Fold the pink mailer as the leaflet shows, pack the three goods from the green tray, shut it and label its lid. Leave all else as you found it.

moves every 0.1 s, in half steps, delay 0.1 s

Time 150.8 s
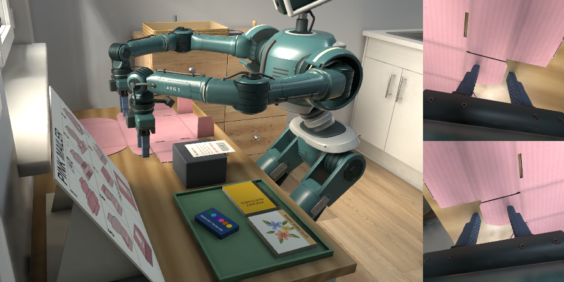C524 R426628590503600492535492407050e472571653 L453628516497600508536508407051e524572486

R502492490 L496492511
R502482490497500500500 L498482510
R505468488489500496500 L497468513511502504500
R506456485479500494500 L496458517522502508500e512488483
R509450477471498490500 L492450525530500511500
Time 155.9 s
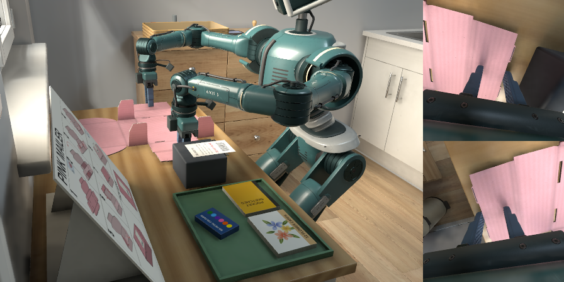C524 R444626615504600491534490407037e486572682 L482625510497600509535510407038e547570463

R508456478468498490500e513492515 L492456522530502511500
R510452471463498487500 L490452532537502513500
R514452460460500486500 L486452540540500516500
R516460453460500486500 L484462547540500514500
R518470446460498486500 L481470555540502514500
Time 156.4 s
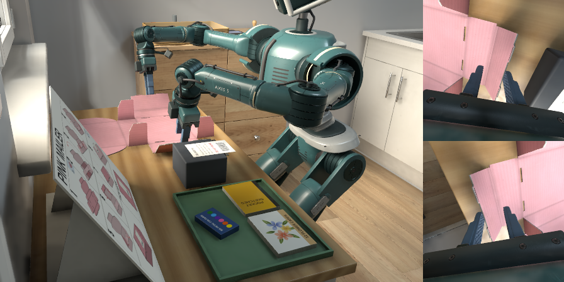C524 R447613608514592463532460414036e489571685 L480613517486592537532540414037e553570460

R518480446463500487500 L481482555540502514500
R518492449466500487500 L481494552536500512500
R514502452470500489500 L483504548529500510500
R514514457482500494500 L483516545518500506500
R512526461 L486528540
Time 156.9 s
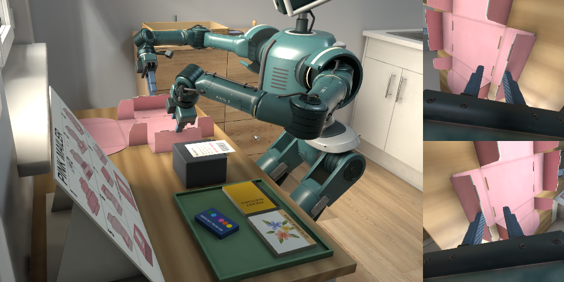C524 R451611596522577441527437427035e489575685 L476611529478577560527563428036e553577460

R510540471508500504500 L489542527492500496500
R504550483521500506500 L493550516479500494500
R502550490529500510500e481490477 L496548508471500490500
R500544497530500511500 L500544503470500489500
R498534501527500511500 L499534498473500489500
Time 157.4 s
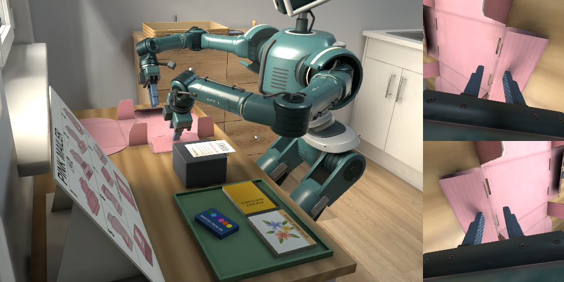C524 R453622592516588455531452418035e485574680 L474622534483588545530548418036e544576465

R498524501522500508500 L500524497477500491500
R498514504515502503500 L501516494485500494500
R498510504
hold
L501508494
